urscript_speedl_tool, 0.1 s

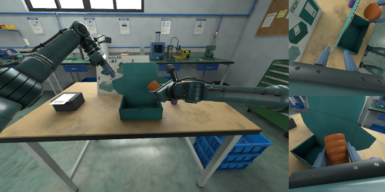R 56 214 436, -44 37 82, 78 -29 55, 52. L -169 152 501, 48 87 13, 26 0 -96, 40. Base. Head -3 30. Camera 1219, 0 50 87, 100 0 0

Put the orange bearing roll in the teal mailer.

speedl(in_tool([0.016, -0.098, 0.098, -0.29, -1.09, 0.97]), a=5) # right
rq_move(163) # right
speedl(in_tool([0.000, 0.000, 0.000, 0.00, 0.00, 0.00]), a=5) # left
rq_move(161) # left
set_base([0.000, 0.000, 0.00])
set_head([0.00, 0.00])
